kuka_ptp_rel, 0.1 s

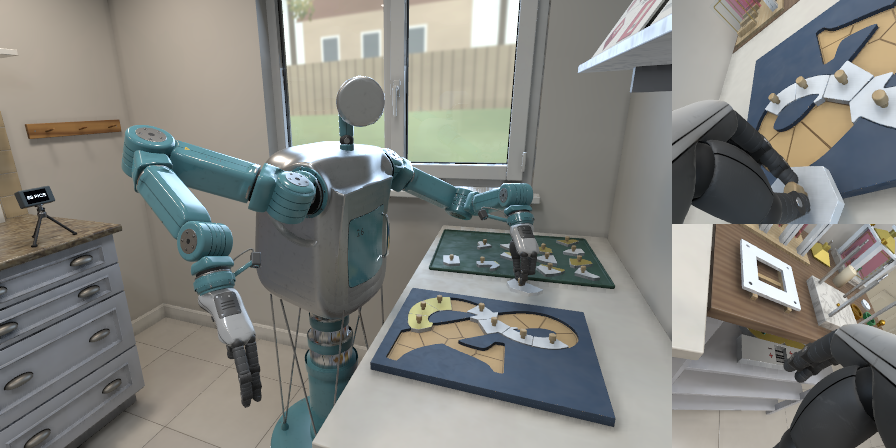R joints 70 147 -90 137 -106 30 -147, 198 -540 122, -5 0 -100, 88 -47 -5, 96, tips 15 -12 123, 21 106 124, 4 106 125. L joints 60 38 -48 105 68 -73 -7, 519 128 85, 0 0 -100, -54 84 0, 1, tips 15 -36 124, 16 -60 126, 7 -44 65. Torso joints 260. Base. Camera 635 -908 527, -52 80 -28, 84 54 -4

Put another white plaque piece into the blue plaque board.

L: PTP_REL {A1 1.21, A2 -2.83, A3 -0.99, A4 -2.54, A5 1.41, A6 -0.44, A7 -3.65}
L: GRIP(0.0)
